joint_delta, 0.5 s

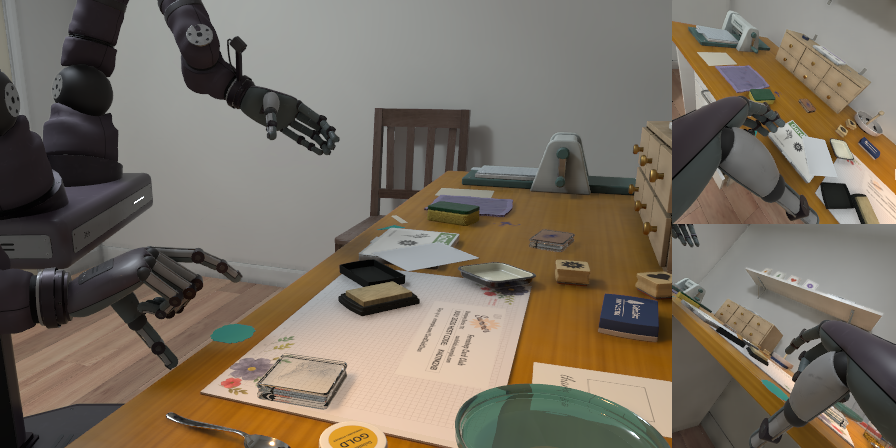R joints 85 38 17 139 -89 -73 -15, 419 -406 20, 75 24 -62, 59 19 79, 78, tips 16 -22 138, 15 107 141, 7 35 80, -9 32 70, -22 31 63. L joints -43 17 -13 137 44 -33 34, 527 -1 195, 46 -71 -53, -78 -61 13, 114, tips 15 24 137, 21 -109 141, 4 -109 141, -13 -110 136, -28 -111 118. Torso joints 457. Camera 585 -1088 307, 0 97 -24, 100 0 -1

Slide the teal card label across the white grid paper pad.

R499509498495499501496466t499523501i500476499m500500500r500500500l500500500
